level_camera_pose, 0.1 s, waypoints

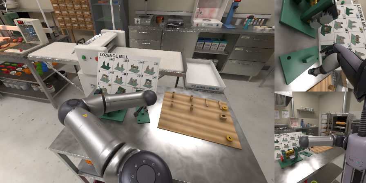R 33 542 502, 24 96 16, -51 -1 86, 45, tips 13 0 104, 13 79 105, 5 37 63, -8 34 55. Base. Head -78 40. Camera 602, 0 64 76, 100 0 0
R508636375524596516449499586045t500500500i500500500m500500500r500500500 B500500500 E500500

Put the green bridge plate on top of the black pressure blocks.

R508636376525596512460499592044t500501501i500500499
